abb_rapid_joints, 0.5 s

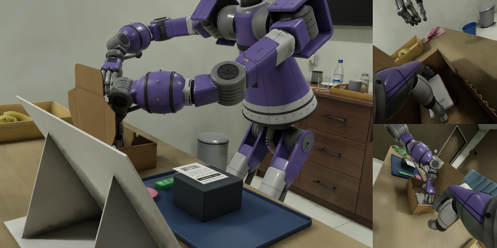R joints 57 83 -49 113 111 -35 -42, 446 -262 167, 15 19 -97, 60 77 24, 30, tips 15 25 124, 21 69 125, 4 69 126, -12 70 122. L joints 80 6 -66 55 83 -62 -57, 534 -82 29, 0 0 -100, 1 100 0, 96, tips 15 10 124, 21 -105 124, 4 -104 126, -13 -106 122. Torso joints 459. Base. Camera 1024 987 417, -57 -79 -25, -82 57 4
T_ROB_R: MoveAbsJ [57.2,83.0,-48.6,113.1,111.5,-35.3,-42.5], vmax, fine, tool0;
T_ROB_R: g_MoveTo 29.6;
T_ROB_R: Set_thumb [14.7,24.7,124.3];
T_ROB_R: Set_index [21.0,69.4,125.5];
T_ROB_R: Set_middle [4.2,69.2,125.6];
T_ROB_R: Set_ring [-12.3,69.6,121.6];
T_ROB_L: MoveAbsJ [79.6,6.1,-66.0,54.5,82.6,-61.9,-56.7], vmax, fine, tool0;
T_ROB_L: g_MoveTo 96.0;
T_ROB_L: Set_thumb [14.5,10.2,123.6];
T_ROB_L: Set_index [21.4,-105.5,124.0];
T_ROB_L: Set_middle [4.3,-103.8,126.3];
T_ROB_L: Set_ring [-12.5,-105.7,122.0];
Set_torso [459.2];
Set_base [0.0,0.0,0.0];

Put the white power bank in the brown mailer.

T_ROB_R: MoveAbsJ [57.2,83.1,-48.6,113.1,111.4,-35.3,-42.4], vmax, fine, tool0;
T_ROB_R: g_MoveTo 29.8;
T_ROB_R: Set_thumb [14.8,24.5,124.3];
T_ROB_R: Set_ring [-13.0,70.2,121.5];
T_ROB_L: MoveAbsJ [83.8,10.7,-67.0,64.9,83.6,-65.8,-48.0], vmax, fine, tool0;
T_ROB_L: g_MoveTo 88.4;
T_ROB_L: Set_thumb [14.5,3.1,124.7];
T_ROB_L: Set_index [21.4,-96.5,126.0];
T_ROB_L: Set_middle [3.8,-100.9,125.5];
T_ROB_L: Set_ring [-12.5,-101.7,122.0];
